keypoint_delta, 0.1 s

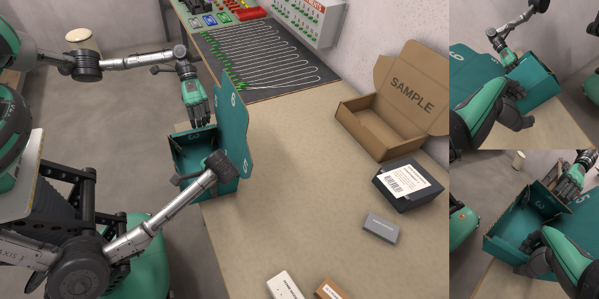R -63 664 424, 2 100 -7, -28 7 96, 32, tips 15 14 126, 21 60 125, 4 61 124, -12 61 122, -28 59 109. L -126 617 653, 6 98 -20, -28 21 94, 44, tips 15 -15 124, 21 -74 125, 4 -74 124, -12 -77 121, -28 -82 110. Base. Camera 693, -3 76 65, 100 4 0

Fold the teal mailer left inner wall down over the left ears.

R498501508494501515503498483t502538492i500494498m500497499r500498499l500500500 L506514471489496545493515526t500498500i501490501m500490503r500499501l500503499 B500500500
